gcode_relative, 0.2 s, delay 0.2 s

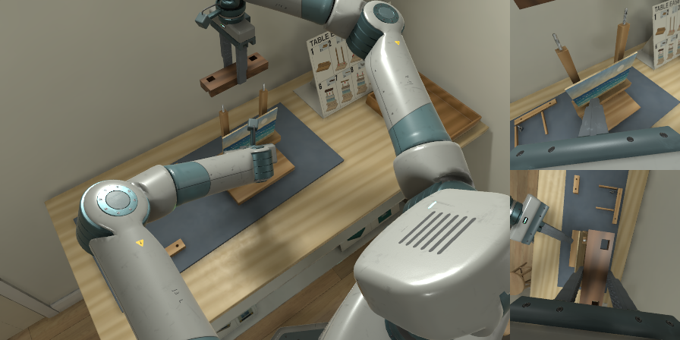R 681 -379 392, 0 1 -100, 97 -24 0, 53. L 582 -289 216, 55 -44 -71, -63 -78 0, 0. Base. Camera 144 192 1061, 36 -44 -82, -78 -63 -1

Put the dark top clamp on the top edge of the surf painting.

T1 G91 G1 X-0.6 Y-0.7 Z-9.7 A0.0 B0.0 C0.0 S42.6
T2 G91 G1 X-0.2 Y-0.4 Z0.0
